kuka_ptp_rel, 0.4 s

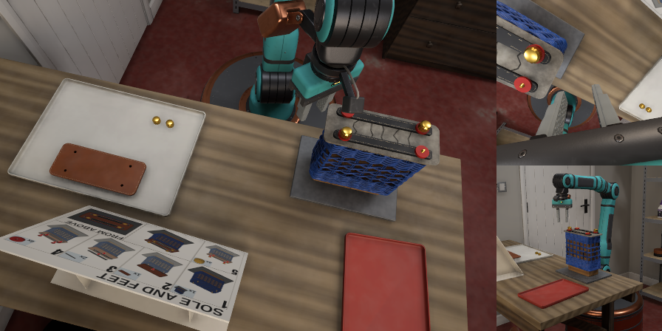R joints -5 -18 104 -1 94 152, 460 30 298, 0 -1 -100, 54 -84 1, 36. Base. Camera 823 -96 826, -41 2 -91, -6 100 5

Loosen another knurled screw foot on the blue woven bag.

PTP_REL {A1 -6.87, A2 2.29, A3 -1.25, A4 -0.16, A5 -1.17, A6 11.80}
